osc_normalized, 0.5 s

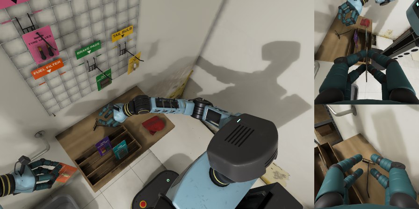R 544 94 920, 48 61 -63, 81 -59 5, 16, tips 19 -16 131, 19 16 131, -19 16 131, -19 -16 131. L 425 362 1048, -13 -78 -61, -96 -6 28, 0, tips 19 6 130, 19 -6 130, -19 -6 131, -19 5 130. Base. Camera 148 285 1818, 29 -42 -86, -66 -73 14

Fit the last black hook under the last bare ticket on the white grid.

[0.048, 0.005, -0.253, -0.032, 0.065, 0.033, 0.70, 0.000, 0.000, 0.000, 0.000, 0.000, 0.000, 0.000, 0.000, 0.000, 0.000, 0.000, 0.000, 0.000, 0.000, 0.000, 0.000, 0.000, 0.000, 1.00, 0.000, 0.000, 0.000, 0.000, 0.000, 0.000, 0.000, 0.000, 0.000, 0.000, 0.000, 0.000, 0.000, 0.000, 0.000]
